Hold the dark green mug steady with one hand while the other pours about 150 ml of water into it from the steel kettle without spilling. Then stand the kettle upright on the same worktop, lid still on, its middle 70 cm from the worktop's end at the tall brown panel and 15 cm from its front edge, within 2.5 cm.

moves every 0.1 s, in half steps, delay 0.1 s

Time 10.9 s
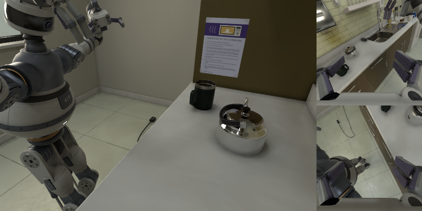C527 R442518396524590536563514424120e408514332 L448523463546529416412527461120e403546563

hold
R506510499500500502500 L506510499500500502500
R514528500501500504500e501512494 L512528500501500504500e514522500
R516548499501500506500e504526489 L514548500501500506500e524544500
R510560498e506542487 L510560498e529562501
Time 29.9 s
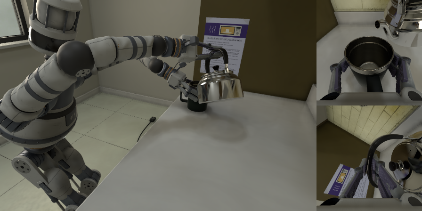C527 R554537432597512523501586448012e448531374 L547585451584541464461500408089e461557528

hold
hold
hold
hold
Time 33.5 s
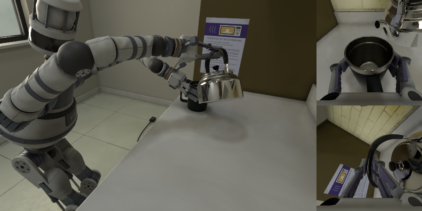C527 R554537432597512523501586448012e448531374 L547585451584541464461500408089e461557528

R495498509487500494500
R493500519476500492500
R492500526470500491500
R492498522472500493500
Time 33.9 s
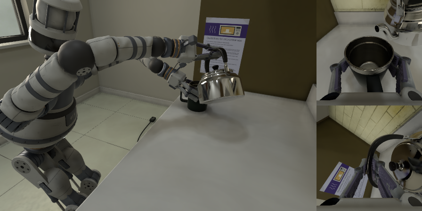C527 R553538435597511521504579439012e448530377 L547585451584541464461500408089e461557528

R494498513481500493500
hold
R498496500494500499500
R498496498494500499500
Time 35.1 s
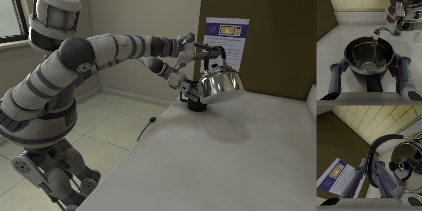C527 R552538437597510521506575434012e447529379 L547585451584541464461500408089e461557528

R496496503491500497500
hold
hold
hold
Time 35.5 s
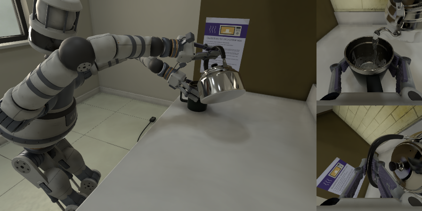C527 R552538437597510520506574433012e447529379 L547585451584541464461500408089e461557528

R498496500
R498496500493500497500
R498496502491500497500
hold
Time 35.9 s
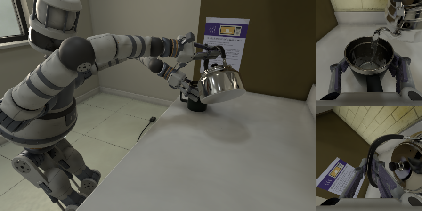C527 R552538437597510520507573432012e447529379 L547585451584541464461500408089e461557528

hold
hold
hold
hold
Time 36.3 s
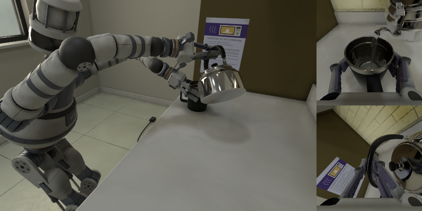C527 R552538438597510520507573432012e447529379 L547585451584541464461500408089e461557528

R496496501
hold
hold
hold
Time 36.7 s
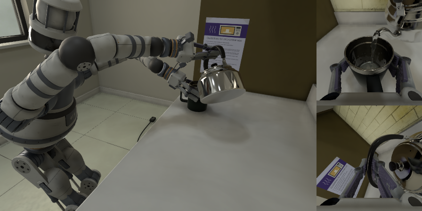C527 R552538438597510520507573432012e447529379 L547585451584541464461500408089e461557528

hold
hold
hold
hold
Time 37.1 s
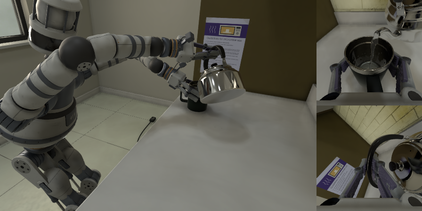C527 R552538438597510520507573432012e447529379 L547585451584541464461500408089e461557528

hold
hold
hold
hold
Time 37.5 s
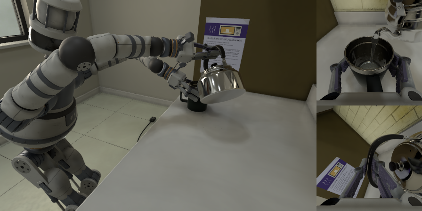C527 R552538438597510520507573432012e447529379 L547585451584541464461500408089e461557528

R496496501
hold
hold
R498496500494500499500
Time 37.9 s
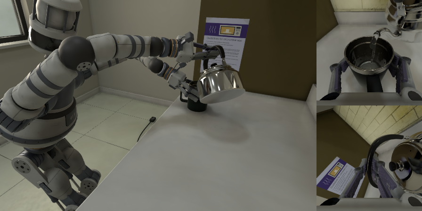C527 R552538438597510520507573432012e447529379 L547585451584541464461500408089e461557528

hold
R498496500493500497500
hold
hold
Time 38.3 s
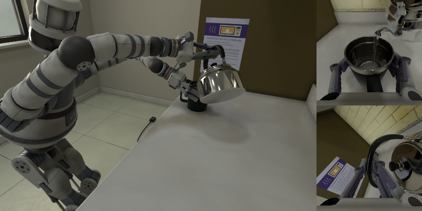C527 R552538438597510520507572431012e447529380 L547585451584541464461500408089e461557528

hold
hold
hold
hold
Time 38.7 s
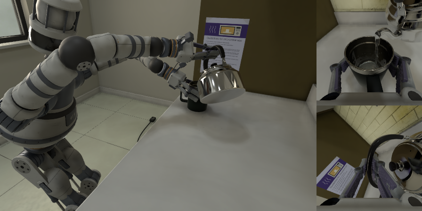C527 R552538438597510520507572431012e447529380 L547585451584541464461500408089e461557528

hold
hold
hold
hold
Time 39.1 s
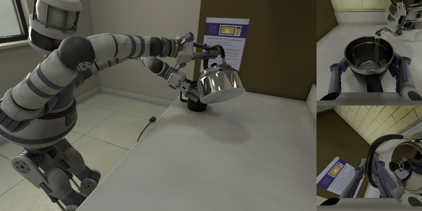C527 R552538438597510520507572431012e447529380 L547585451584541464461500408089e461557528

hold
hold
hold
hold
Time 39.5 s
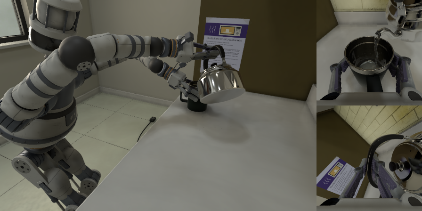C527 R552538438597510520507572431012e447529380 L547585451584541464461500408089e461557528

hold
hold
hold
hold
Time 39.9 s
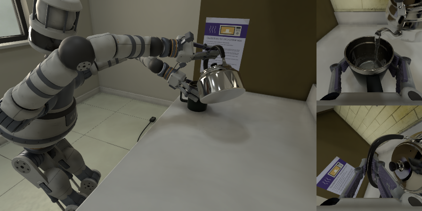C527 R552538438597510520507572431012e447529380 L547585451584541464461500408089e461557528

hold
hold
hold
hold
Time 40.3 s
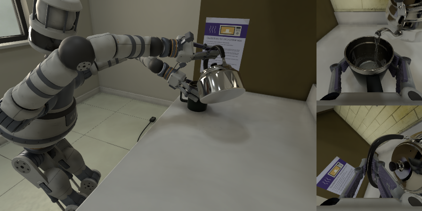C527 R552538438597510520507572431012e447529380 L547585451584541464461500408089e461557528

hold
hold
hold
hold
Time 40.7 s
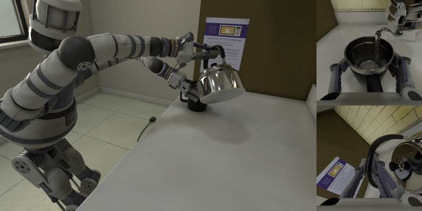C527 R552538438597510520507572431012e447529380 L547585451584541464461500408089e461557528

hold
hold
R498496498498500500500
R502494489509500503500
